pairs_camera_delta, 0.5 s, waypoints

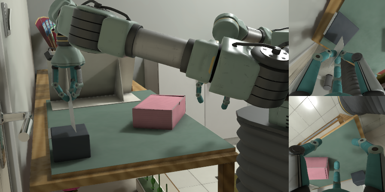R 239 17 1198, -7 97 22, -72 10 -68, 87, tips 0 -52 147, 45 25 146, -45 26 147. L -217 2 1067, 1 98 21, 15 -21 97, 0, tips 0 9 147, 7 -4 146, -5 -1 143. Base. Camera 439, -4 -97 -23

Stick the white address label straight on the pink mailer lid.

R: position x=+0 y=+0 z=+0 grip=+1 thumb thumb_x=+0 thumb_y=-1 thumb_z=+0 index index_x=+0 index_y=+0 index_z=+1 middle middle_x=+0 middle_y=+0 middle_z=+0 | L: position x=+0 y=+0 z=+0 thumb thumb_x=+0 thumb_y=-7 thumb_z=-4 index index_x=-9 index_y=+6 index_z=-6 middle middle_x=+3 middle_y=+0 middle_z=+0 | base forward=+0 left=-6 turn_left=+0.5
